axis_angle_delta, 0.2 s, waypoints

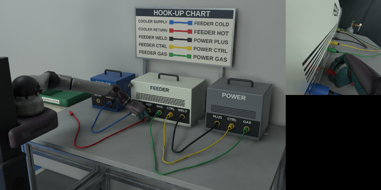R 677 -221 838, 42 -15 -90, -11 -99 11, 13, tips 16 32 124, 24 61 125, 6 59 125, -10 41 57, -21 41 52. Base. Camera -820 -1113 1547, 81 49 -31, 51 -86 -2

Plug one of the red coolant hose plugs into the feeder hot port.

position: -0.6 -0.2 1.6; rotation: 0.82 0.35 0.45 4.5; gripper: 0.0; thumb: 0.2 2.2 -0.8; index: -0.2 -1.1 -0.4; middle: 0.0 -1.2 -0.5; ring: -0.1 0.1 -0.1; little: 0.1 0.0 0.0
base: 0.0 0.0 0.0
